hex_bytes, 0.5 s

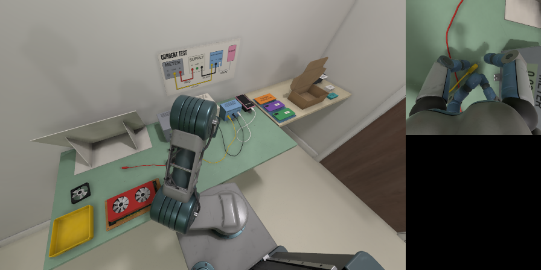R -129 697 453, -48 87 13, 26 0 96, 30, tips 0 -23 157, 44 0 158, 0 26 158, 7 0 126. Base. Head -28 51. Camera 736, 0 78 62, 100 0 0

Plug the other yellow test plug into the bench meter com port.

80B8187967DE37387A8FE8007978007948007F78008477FB6CA80089D800800800800800
